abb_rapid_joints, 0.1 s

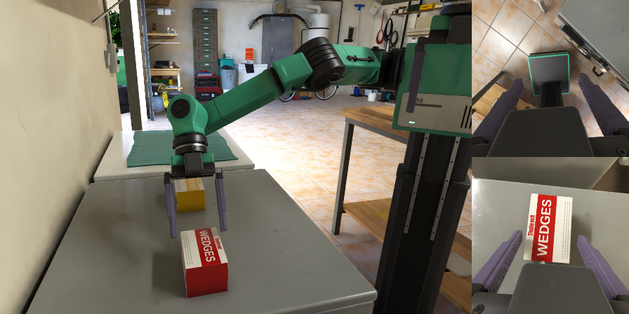R joints 99 13 130 57 93 75 62, 605 -383 930, 40 41 -82, 71 -70 0, 80. L joints 125 14 -89 95 125 -96 84, 389 -41 1154, 0 0 -100, 0 -100 0, 80. Torso joints 773. Camera 987 -76 1240, -81 -48 -33, -52 86 1
T_ROB_R: MoveAbsJ [98.5,13.1,129.7,57.5,92.7,74.6,62.0], vmax, fine, tool0;
T_ROB_R: g_MoveTo 80.0;
T_ROB_L: MoveAbsJ [124.8,14.0,-88.5,95.3,124.6,-96.2,83.7], vmax, fine, tool0;
T_ROB_L: g_MoveTo 80.0;
Set_torso [773.1];

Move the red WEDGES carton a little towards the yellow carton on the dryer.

T_ROB_R: MoveAbsJ [96.7,11.3,126.8,57.6,96.5,75.9,62.4], vmax, fine, tool0;
T_ROB_L: MoveAbsJ [124.9,13.9,-88.3,94.9,124.8,-96.5,83.5], vmax, fine, tool0;
Set_torso [770.7];
